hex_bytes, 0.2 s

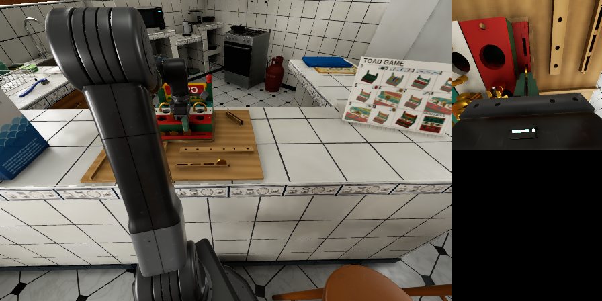R -162 427 613, 0 100 0, 2 0 -100, 4. Base. Head -32 42. Camera 505, 0 67 74, 100 0 0

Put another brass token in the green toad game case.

80180E847800800800FFF800800800800800
